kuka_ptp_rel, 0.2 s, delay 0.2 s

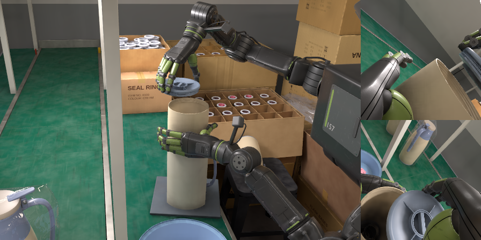R joints 100 58 -67 99 -85 81 -168, 494 -231 1075, 1 6 -100, 83 55 4, 96, tips 15 -20 119, 21 108 123, 4 110 124, -12 106 122, -28 102 103. L joints 34 6 -49 103 -164 31 -75, 487 -178 966, 4 -100 -1, -100 -4 1, 96, tips 15 37 106, 21 -130 107, 4 -131 108, -13 -131 105, -30 -123 86. Torso joints 321. Camera 723 752 1449, -20 -88 -43, -98 21 3

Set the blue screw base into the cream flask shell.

R: PTP_REL {A1 -0.18, A2 -0.87, A3 0.04, A4 1.00, A5 -0.03, A6 -0.28, A7 0.74}
